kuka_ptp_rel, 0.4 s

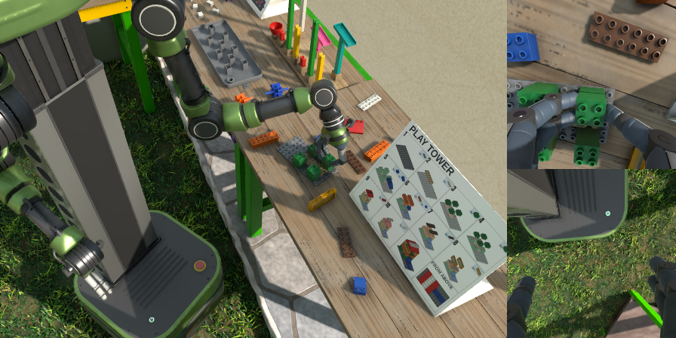R joints 1 -45 112 -1 -107 -1, 72 -222 644, 0 0 -100, 100 0 0, 126, tips 0 -75 146, 12 74 147, -12 74 147. L joints 41 6 102 31 -85 128, 455 474 807, -3 1 -100, 97 -26 -3, 25, tips 0 20 144, 12 -22 146, -12 -22 146. Torso joints 587. Base. Camera 823 -417 1942, -37 50 -79, 80 60 0

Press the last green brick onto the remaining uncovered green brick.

R: PTP_REL {A1 -0.47, A2 0.05, A3 0.05, A4 0.29, A5 -0.14, A6 0.47}
L: PTP_REL {A1 0.08, A2 -0.52, A3 -1.62, A4 0.16, A5 1.74, A6 -1.14}
L: GRIP(9.8)
